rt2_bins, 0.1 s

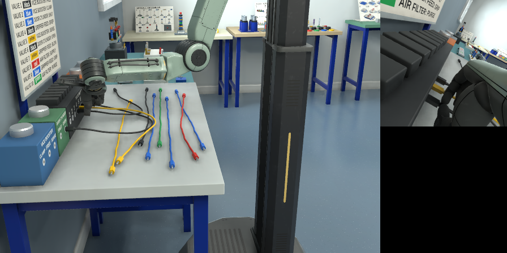R 594 27 899, 20 -23 -95, 2 -97 24, 0, tips 23 44 128, 25 65 130, 8 53 85, -13 49 76. Base. Camera 275 1443 1357, -3 -94 -35, -100 4 -1

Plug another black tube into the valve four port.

0 128 128 128 128 128 128 241 128 128 128 128 129 128 128 128 129 128 128 128 128 128 128
